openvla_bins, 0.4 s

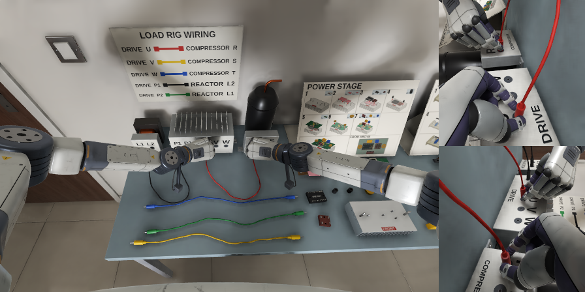R 129 9 817, -10 -20 97, -99 -1 -11, 3, tips 15 34 124, 16 60 126, 7 45 63, -10 43 56, -22 41 51. L -53 10 814, 2 -21 98, -100 8 4, 3, tips 18 -34 125, 17 -60 125, 7 -45 63, -10 -43 56, -22 -42 51. Base. Head 0 52. Camera 707, 0 -61 -79

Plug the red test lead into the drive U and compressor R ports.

128 128 128 128 128 128 34 128 124 128 127 132 128 128 127 134 128 126 132 128 127 132 128 128 128 128 128 128 27 126 131 128 127 126 128 128 128 134 128 130 134 128 130 132 128 128 128 128 128
